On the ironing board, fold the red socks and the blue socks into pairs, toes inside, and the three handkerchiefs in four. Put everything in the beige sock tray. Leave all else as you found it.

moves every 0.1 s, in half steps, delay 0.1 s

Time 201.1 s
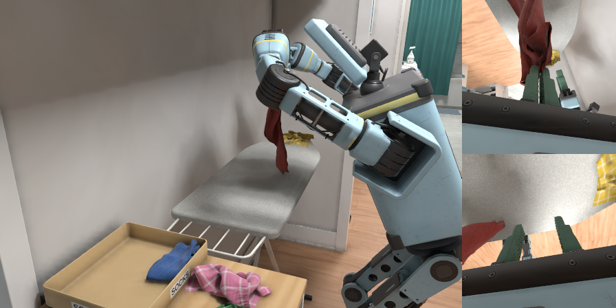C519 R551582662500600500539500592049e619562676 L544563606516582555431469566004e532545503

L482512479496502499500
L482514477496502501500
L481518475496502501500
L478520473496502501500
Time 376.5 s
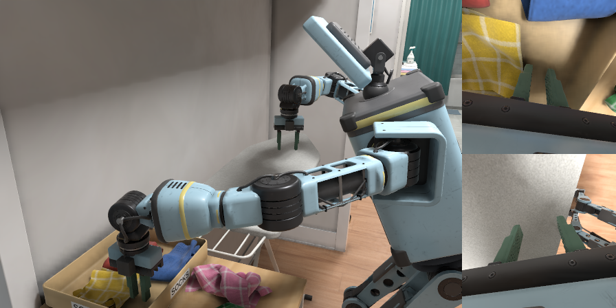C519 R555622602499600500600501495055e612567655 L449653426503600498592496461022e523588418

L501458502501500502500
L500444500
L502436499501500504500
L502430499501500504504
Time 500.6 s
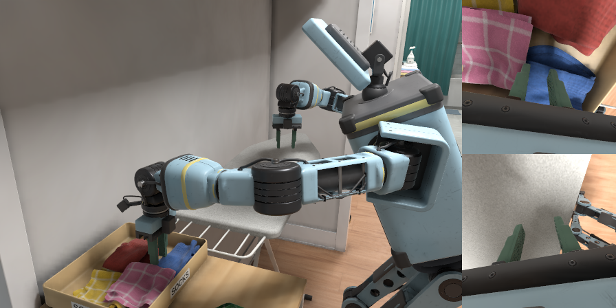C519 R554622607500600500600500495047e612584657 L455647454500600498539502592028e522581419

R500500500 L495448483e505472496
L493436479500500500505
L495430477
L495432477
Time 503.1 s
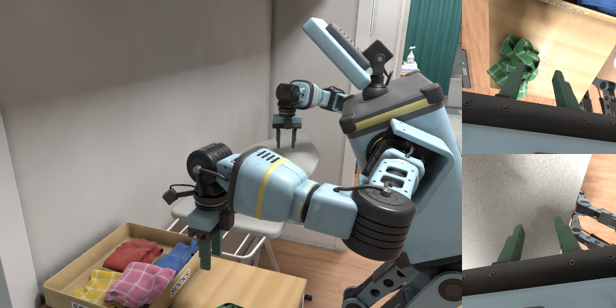C519 R554622607500600500600500495047e612584657 L492624417499600500537500593045e560581382

L571518459502494499503
L562518464e564532484
L551516469499496498500e551532490
L543514476
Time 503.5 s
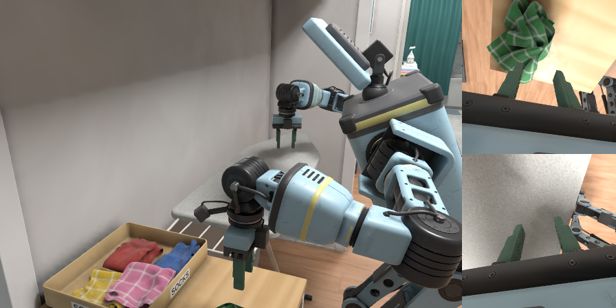C519 R554622607500600500600500495047e612584657 L508628407499600500533500594048e577588376

L538510480499498498500
L532510483499498498500
L524508488500498500500
L513504494
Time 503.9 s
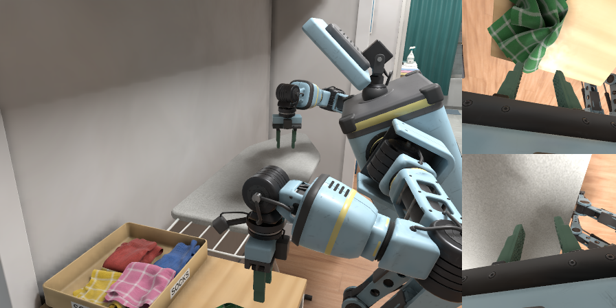C519 R554622607500600500600500495047e612584657 L517630403500600500531500595048e586592374

hold
hold
L504506499
L510514497
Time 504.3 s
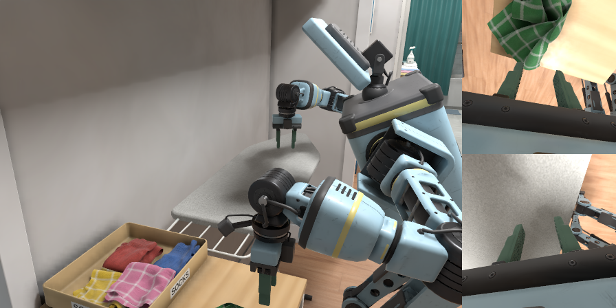C519 R554622607500600500600500495047e612584657 L518631402500600500531500595048e588593374

L514520498498500501500
L516524497
L518530496498500501500
L520538496498500501500
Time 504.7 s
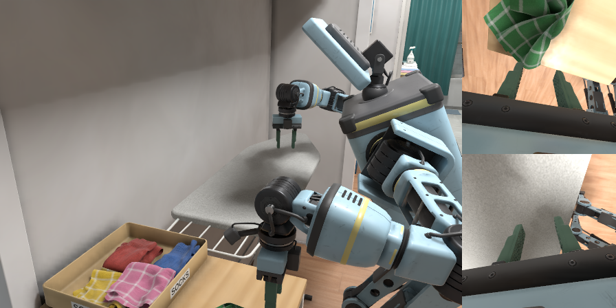C519 R554622607500600500600500495047e612584657 L521636401500600499531501595048e592594374

L518544496e523510501
L512546498498500501500e517510501
L506546500e509506501
L504544501498500501500e504502501
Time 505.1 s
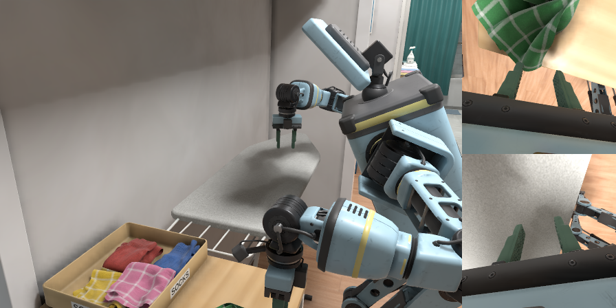C519 R554622607500600500600500495047e611584657 L525644401499600498531502595048e596596374

L502538499e503502501
L502532499
L500522500
L500518500
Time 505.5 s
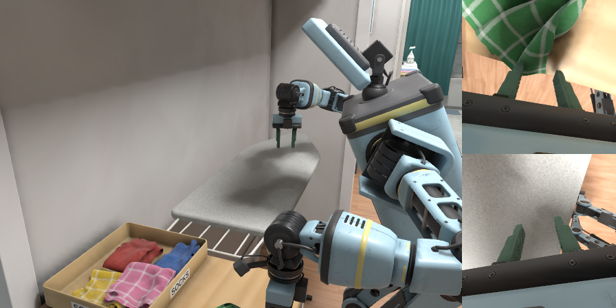C519 R554622607500600500600500495047e611584657 L525653401499600497531503595048e597596374

L500508500
hold
hold
L500502500
hold
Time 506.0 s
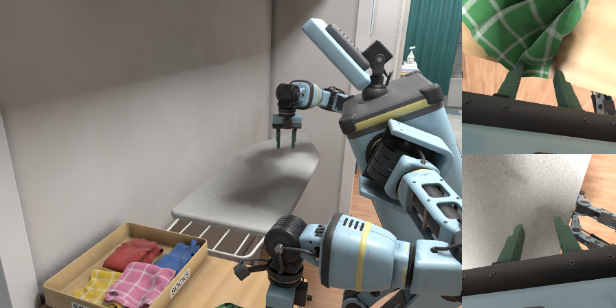C519 R554622607500600500600500495047e611584657 L525655401499600497531503595048e598596374

hold
hold
L500502500
L500504500
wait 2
L500502500
L500504500
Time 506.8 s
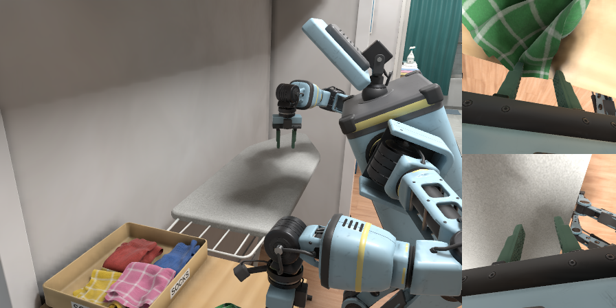C519 R554622607500600500600500495047e611584657 L525655401499600497531503595048e597596374

L500504500
L500504500
L500504500
L500504500
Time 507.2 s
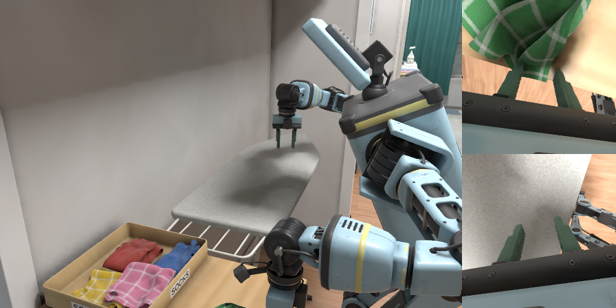C519 R554622607500600500600500495047e611584657 L525656401499600497531503595048e597596374

L500504500
L500504500
L500504500
L500504500
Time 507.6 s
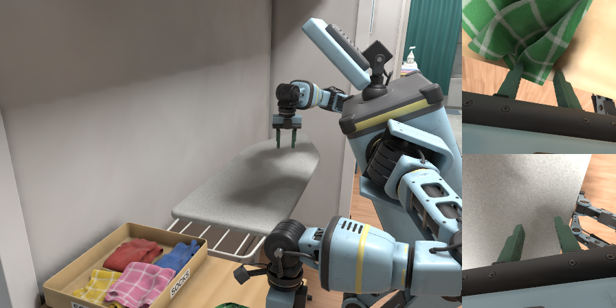C519 R554622607500600500600500495047e611584657 L525657401499600497531503595048e597596374

hold
hold
L499504498500500500494
L499504496
L498504494498500501488
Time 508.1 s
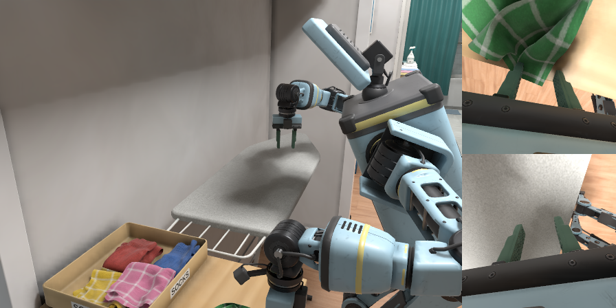C519 R554622607500600500600500495047e611584657 L525657401499600497531503595048e597596374

L498504492
L497504490498500501494
L497504490
L497504490498500501494
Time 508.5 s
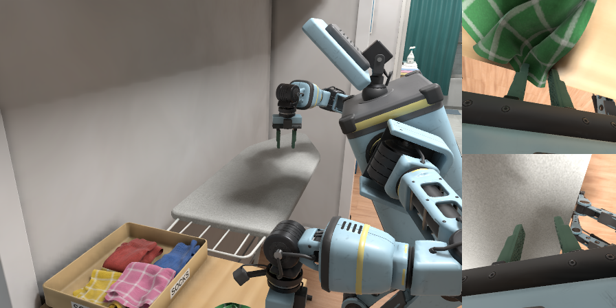C519 R555622607500600500600500495047e612584657 L525657400499600497531503595031e597596374

L497504490
L498504492498500501493
L497504490
L498504492498500501494
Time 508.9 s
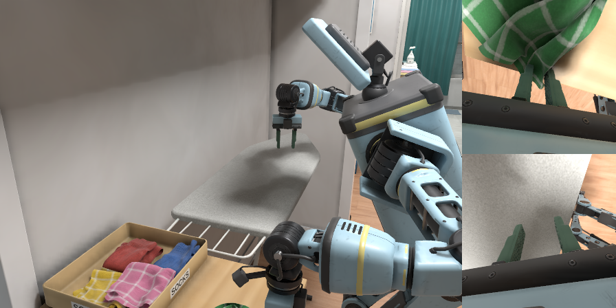C519 R555622607500600500600500495047e611584657 L525657398499600496531504595019e597596374

L498504492
L498504494498500501496
L498504492
L498504494498500501495
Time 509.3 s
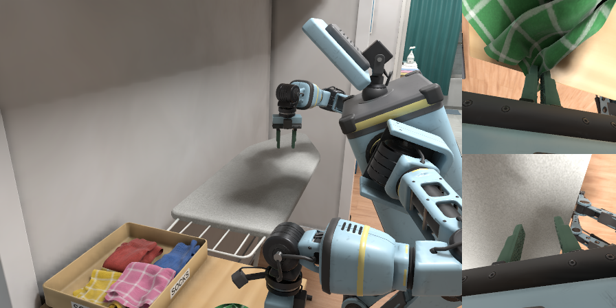C519 R554622607500600500600500495047e611584657 L524657397498600495531505595006e597595374

L498504492
L498504494
hold
hold
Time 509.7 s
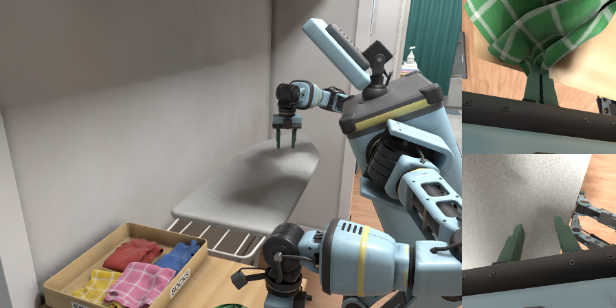C519 R554622607500600500600500495047e612584657 L524657396498600494531506595002e597595374

L501504497
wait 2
L500500500
L500492500
L497484499502500499500
L498478501
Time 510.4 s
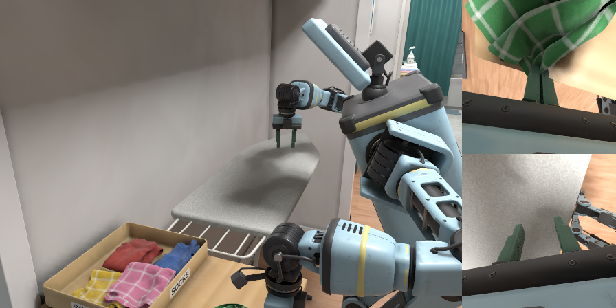C519 R554622607500600500600500495047e611584657 L524656396498600494531506595002e597595374

L496474501502500499500
L496472501
L496472499502500499500
L496470501
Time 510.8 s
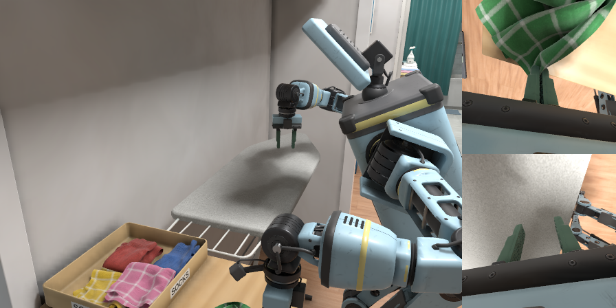C519 R554622607500600500600500495047e611584657 L523651396498600495531505595002e597595374

L494468502502500499500e492502501
L494464502e490506501
L494462502503500497500
L492460502
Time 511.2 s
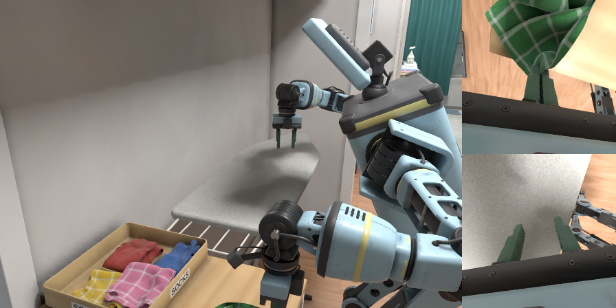C519 R554622607500600500600500495047e611584657 L522644396499600497531503595002e596595374

L493456504504500499500
L491452505
L489448504502500499500
L487446504504502499500
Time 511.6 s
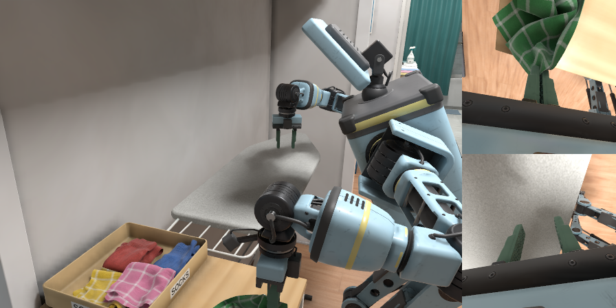C519 R554622607500600500600500495047e611584657 L520634397500600499531501595002e592593374

L485442507504506501500
Re500500500 L484436509504506501500e475472500
L480434510504508501500
L477432514504508501500
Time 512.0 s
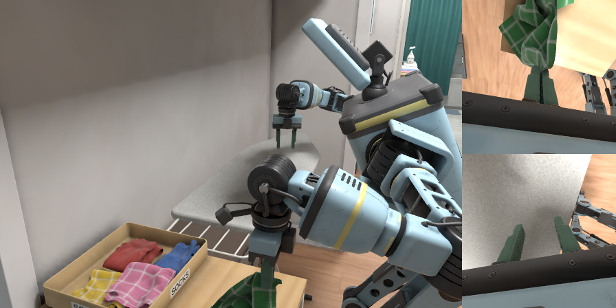C519 R554622607500600500600500495047e611584657 L517620398500600502534498594002e587589374

L475430514503508503500
L481444512503506501500
L487462511503504501500
L490470507503504501500
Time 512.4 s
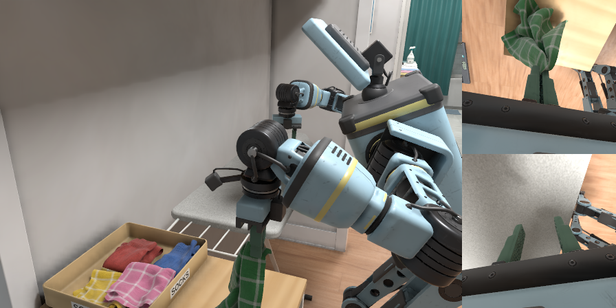C519 R554622607500600500600500495047e611584657 L512606401499600505539496592002e578585375

Re500498500 L489472506e487480504
Re500496500 L490472507502502499500e489472504
L490476509502504499500e491478505
Re500498500 L492478507503504501500e490482503
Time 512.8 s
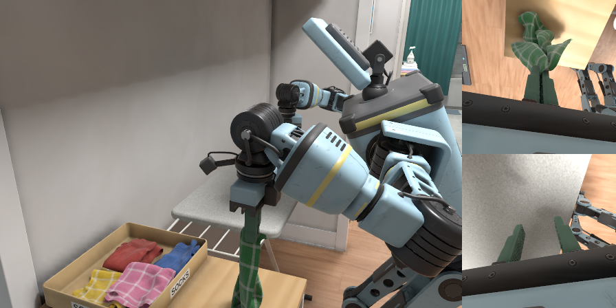C519 R554622607500600500600500495047e612583657 L510600402499600506541495591002e574581376

Re501500502 L491478505e493482504
L494480506503502501500e493484504
L492478509503504501500e491482505
Re497502499 L492476507e493478504
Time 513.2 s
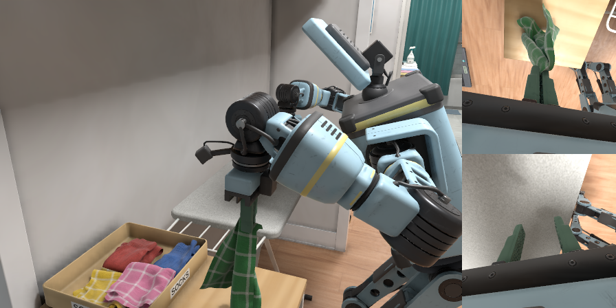C519 R554622607500600500600500495047e612583657 L508596404499600508543493590002e572578377

L491480505500502500500e494478506
L492476509503504501500e494476506
L492462513503508503500e492470507
L490462514504510505500e498460507
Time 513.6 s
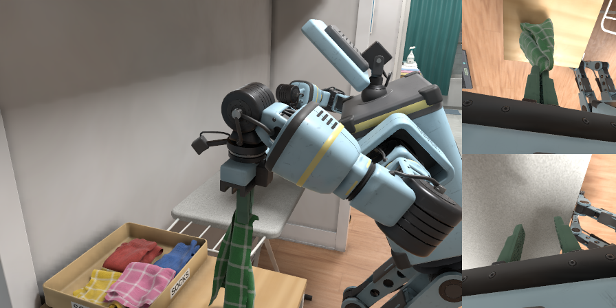C519 R554622607500600500600500495047e611584657 L506591406498600510545492589002e571574378

L490468514505510503500e509450508
L489464518506510505500e512440511
L491446537509516508500e512424519
L491430557511522509500e507418527
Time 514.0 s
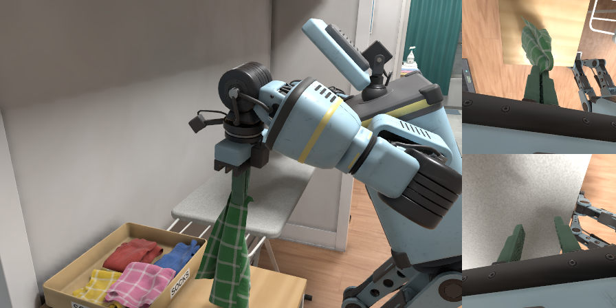C519 R554622607500600500600500495047e611584657 L504584408497599513551491585002e572562380

L494424573512526511500
L496430575512524511500
L498458547509514508500
L500486515505506503500
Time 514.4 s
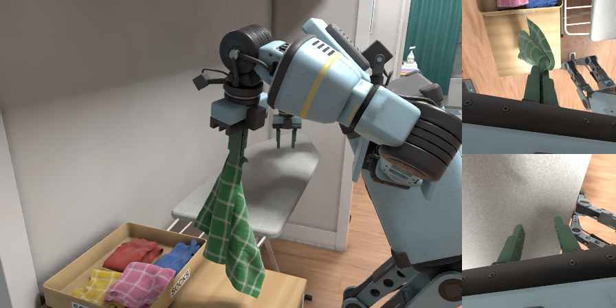C519 R554622607500600500600500495047e611584657 L503567424493597522567488573002e572547386

hold
hold
L500500500
hold
